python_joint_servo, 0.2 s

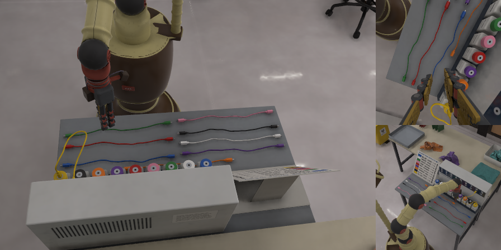R joints -2 -2 43 75 0 60 51, 611 26 962, 7 0 -100, 75 66 5, 27. Torso joints 87. Base. Camera 1243 291 1904, -57 1 -82, -10 99 8
arm.servo_j([-0.043, -0.036, 0.753, 1.303, -0.001, 1.050, 0.892])
arm.gripper.move(0.027)
torso.move(0.087)
base.move(0.000, 0.000, 0.000)

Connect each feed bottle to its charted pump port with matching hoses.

arm.servo_j([-0.082, 0.053, 0.776, 1.269, 0.006, 0.984, 1.181])
